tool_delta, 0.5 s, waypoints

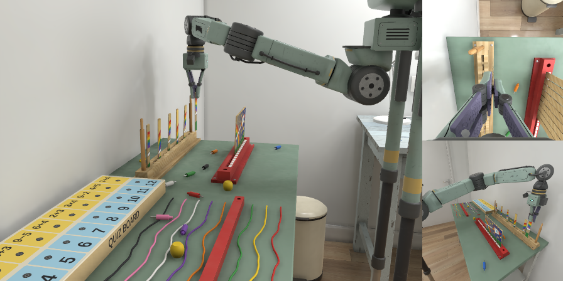R -58 189 1527, -1 100 1, 98 1 -21, 2. Base. Camera 1145, 0 23 97, 100 0 0

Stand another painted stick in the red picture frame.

R341596498499500500498 B500500500
